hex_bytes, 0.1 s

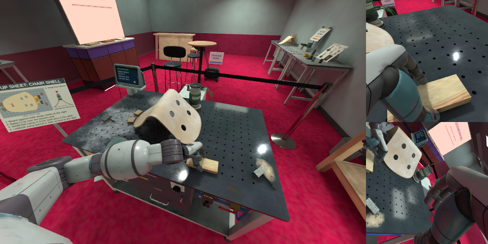R 519 270 168, 12 87 49, -68 -28 68, 64, tips 22 16 153, 30 100 154, 6 100 155. L 101 576 355, 40 91 -12, -32 1 -95, 36, tips 21 -19 153, 21 -95 155, 9 -56 78. Base. Head 14 40. Camera 1495, 0 65 76, 100 0 0

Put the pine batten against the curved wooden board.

80080080080080080076580080080080080080080080080084E7D37588198067ACD30800800800800800800800800800800800800800800
